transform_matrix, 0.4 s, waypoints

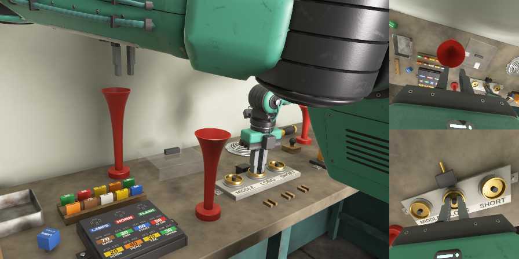R 472 -120 36, 1 0 -100, -12 -99 0, 16. L 675 193 304, 1 0 -100, 11 -99 0, 25. Base. Camera -103 508 412, 78 -55 -30, -56 -83 4
right matrix: 0.993 -0.117 0.006 0.472 -0.117 -0.993 0.004 -0.120 0.005 -0.005 -1.000 0.036; gripper: 0.016
left matrix: 0.994 0.105 0.006 0.675 0.105 -0.994 -0.003 0.193 0.005 0.004 -1.000 0.304; gripper: 0.025
base: 0.000 0.000 0.000

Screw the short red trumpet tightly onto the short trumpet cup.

right matrix: 0.991 -0.131 0.009 0.485 -0.131 -0.991 0.002 -0.155 0.008 -0.003 -1.000 0.086; gripper: 0.054
left matrix: 0.994 0.105 0.006 0.675 0.105 -0.994 -0.002 0.193 0.005 0.003 -1.000 0.304
